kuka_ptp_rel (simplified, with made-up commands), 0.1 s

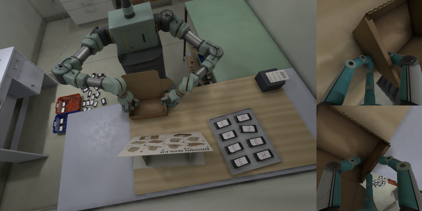R joints 106 30 -106 105 -108 95 -41, 477 -124 947, 1 0 -100, -9 -100 0, 50, tips 0 -33 146, 28 17 146, -29 17 146. L joints 69 43 -72 101 -109 86 -67, 489 115 879, -4 -52 -85, -6 -85 52, 16, tips 0 40 146, 5 0 145, -4 0 146. Torso joints 326. Base. Camera 926 90 1785, -44 -4 -90, 17 98 -13

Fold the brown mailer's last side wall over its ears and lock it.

R: GRIP(57.9)
L: PTP_REL {A1 1.60, A2 -0.80, A3 -1.62, A4 0.45, A5 -2.10, A6 1.59, A7 1.51}
L: GRIP(38.4)
